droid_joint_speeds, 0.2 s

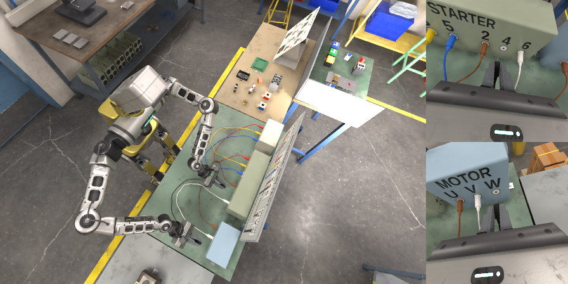R joints 103 66 -125 101 36 -31 -108, 582 -361 74, 79 0 -61, 0 -100 0, 12. L joints 100 -3 -119 84 47 -67 -72, 566 -62 81, 79 1 -61, 1 -100 -1, 13. Torso joints 404. Base. Camera 589 -338 1154, -16 40 -90, 89 46 5

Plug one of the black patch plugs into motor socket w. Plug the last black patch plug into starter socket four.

[-0.25, -0.16, 0.17, -0.34, 0.12, 0.16, -0.14, 1.00, -0.23, -0.22, -0.05, -0.68, 0.04, 0.29, -0.27, 1.00, 0.009, 0.000, 0.000, 0.00]
